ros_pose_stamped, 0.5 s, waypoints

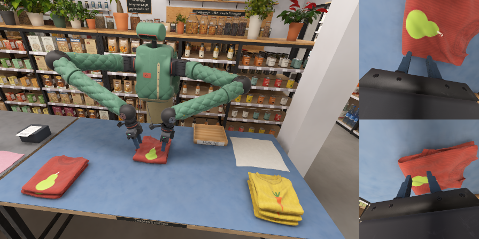R 731 46 89, 0 22 -97, -100 1 0, 39. L 734 194 89, -1 -13 -99, -100 1 1, 38. Base. Camera 1506 323 711, -87 -5 -49, -9 100 5
right_pose: {position: {x: 0.7312, y: 0.0458, z: 0.0894}, orientation: {x: -0.700, y: 0.706, z: 0.081, w: 0.079}}
right_gripper: {position: 0.0387}
left_pose: {position: {x: 0.7338, y: 0.1939, z: 0.0886}, orientation: {x: 0.702, y: -0.709, z: 0.044, w: 0.051}}
left_gripper: {position: 0.0384}
base: {forward: 0.0000, left: 0.0000, turn_left: 0.000}

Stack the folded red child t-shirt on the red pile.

right_pose: {position: {x: 0.7750, y: 0.0461, z: 0.0556}, orientation: {x: -0.697, y: 0.707, z: 0.105, w: 0.055}}
left_pose: {position: {x: 0.7756, y: 0.1939, z: 0.0556}, orientation: {x: 0.703, y: -0.707, z: 0.025, w: 0.071}}
